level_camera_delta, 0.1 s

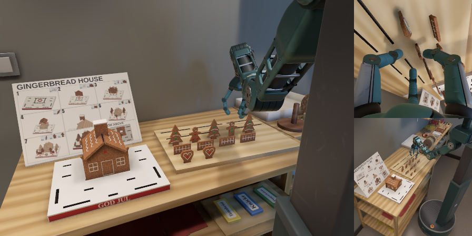R 235 338 924, -14 99 -8, -61 -15 -77, 48, tips 0 -33 153, 28 16 153, -28 16 152. Base. Camera 448, -1 36 93, 100 2 0

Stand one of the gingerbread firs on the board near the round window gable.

R544515505501506502501t500500500i500500500m500500500 B500500500
